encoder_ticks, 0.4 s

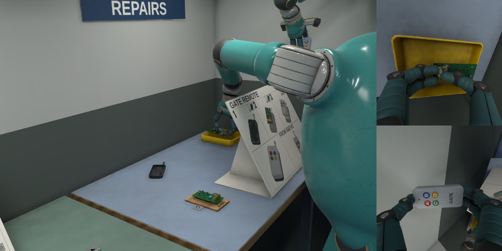R joints 160 36 -115 105 -62 98 130, 389 -117 386, 32 -65 -69, -44 54 -72, 89, tips 0 -55 146, 12 51 146, -12 51 146. L joints 107 23 -117 54 -67 58 77, 617 80 30, 16 9 -98, 85 49 19, 3, tips 0 11 129, 12 -9 130, -12 -9 130. Torso joints 473. Base. Camera -603 813 486, 87 -41 -28, -43 -90 -3
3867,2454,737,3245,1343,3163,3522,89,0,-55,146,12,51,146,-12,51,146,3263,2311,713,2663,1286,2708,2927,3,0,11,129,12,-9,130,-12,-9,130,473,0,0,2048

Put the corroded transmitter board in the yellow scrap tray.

3867,2454,737,3245,1343,3163,3521,74,0,-16,141,12,22,144,-12,22,143,3238,2293,708,2644,1278,2691,2930,0,0,0,123,12,1,125,-12,1,125,473,0,0,2048
